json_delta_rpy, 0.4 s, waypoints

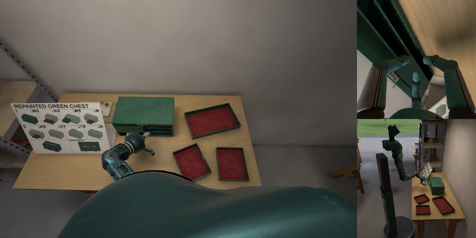R 523 -16 102, 57 -27 -77, 1 95 -32, 37, tips 0 -28 153, 22 13 152, -23 13 152. Base. Head -26 57. Camera 93 -29 876, 49 -23 -84, -43 -90 0

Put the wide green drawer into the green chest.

{"arm": {"position": {"x": -73.1, "y": -152.4, "z": -10.3}, "rotation": {"roll": 4.0, "pitch": 10.2, "yaw": 5.6}, "thumb": {"thumb_x": 0.0, "thumb_y": 1.0, "thumb_z": 0.0}, "index": {"index_x": 0.2, "index_y": 0.0, "index_z": 0.0}, "middle": {"middle_x": 0.0, "middle_y": 0.3, "middle_z": 0.0}}}
